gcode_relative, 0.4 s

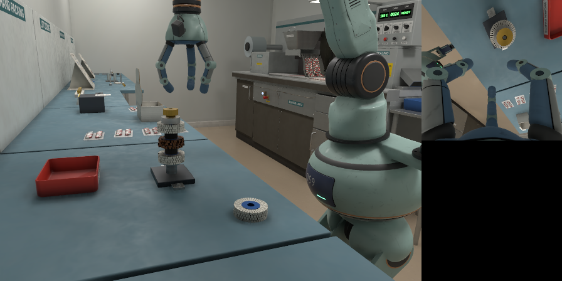R 436 61 199, 0 0 -100, 66 -75 0, 67, tips 0 -46 147, 34 20 147, -34 20 147. Base. Camera 533 784 264, -20 -95 -26, -98 20 2

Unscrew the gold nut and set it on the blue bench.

G91 G1 X24.8 Y28.7 Z-4.5 A0.0 B0.0 C-43.6 S42.2
M100 (thumb) 0.0 13.1 -3.3
M100 (index) -15.0 -8.9 -5.5
M100 (middle) 15.1 -8.7 -5.5
